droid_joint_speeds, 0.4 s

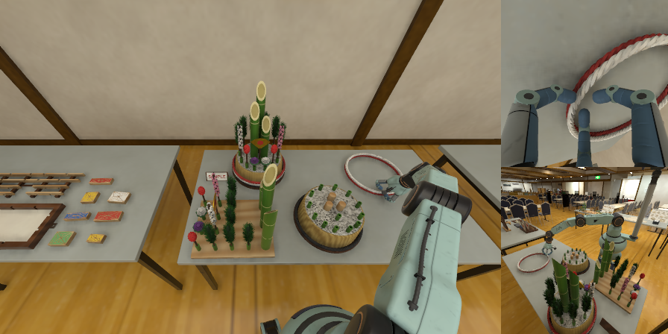R joints 51 82 35 24 45 -50, 498 -567 27, 34 -8 -94, 90 -24 35, 27, tips 0 -22 132, 19 11 132, -18 10 133. Torso joints 305. Base. Camera 49 197 817, 67 -11 -73, -16 -99 0

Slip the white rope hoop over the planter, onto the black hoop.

[-0.01, 0.08, -0.14, -0.02, 0.05, 0.04, 0.90, 0.000, 0.013, 0.000, -0.011, -0.006, 0.000, 0.016, -0.007, 0.000, 0.000, 0.000, 0.000, 0.000]
